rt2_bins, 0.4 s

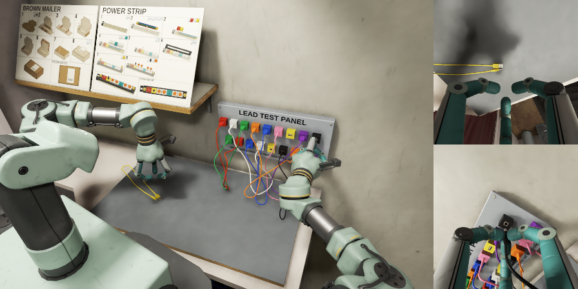R 741 -141 251, 99 14 2, 2 0 -100, 6, tips 0 -10 132, 9 6 132, -10 6 132. L 454 305 142, 0 0 -100, 24 -97 0, 22, tips 0 19 133, 16 -9 132, -17 -9 133. Base. Camera -52 -350 799, 66 50 -56, 57 -82 -6

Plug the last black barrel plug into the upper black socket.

0 137 130 127 127 130 132 255 128 128 128 128 128 128 128 128 128 128 128 128 128 128 128 214 128 128 128 128 128 128 128 128 128 128 128 128
